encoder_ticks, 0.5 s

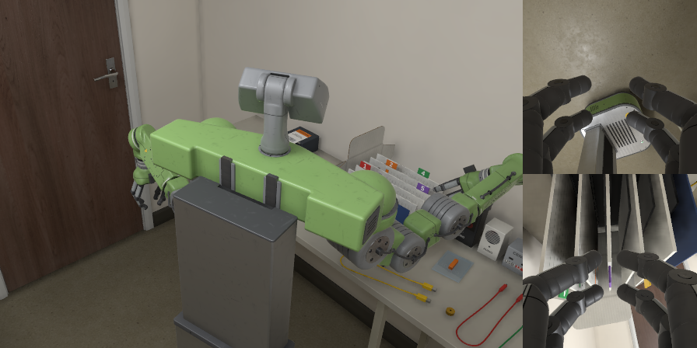R joints 21 56 28 20 106 -143 -112, 675 -233 247, 7 73 -68, -96 23 15, 12, tips 18 -14 147, 18 14 147, -18 14 147, -18 -14 147. L joints 70 -7 82 35 57 -143 140, 234 622 107, 0 0 -100, 90 -44 0, 33, tips 18 25 147, 18 -25 147, -18 -25 147, -18 25 147. Torso joints 673. Base. Camera -778 -501 1198, 70 46 -55, 56 -83 2
2287,2684,2362,2277,3250,420,770,12,18,-14,147,18,14,147,-18,14,147,-18,-14,147,2848,1971,2985,2447,2691,417,3641,33,18,25,147,18,-25,147,-18,-25,147,-18,25,147,673,0,0,2048

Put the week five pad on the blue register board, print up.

2279,2671,2359,2294,3236,438,763,12,18,-14,147,18,15,147,-18,15,147,-18,-14,147,2847,1970,2985,2448,2690,418,3641,34,18,25,147,18,-25,147,-18,-25,147,-18,25,147,673,0,0,2048
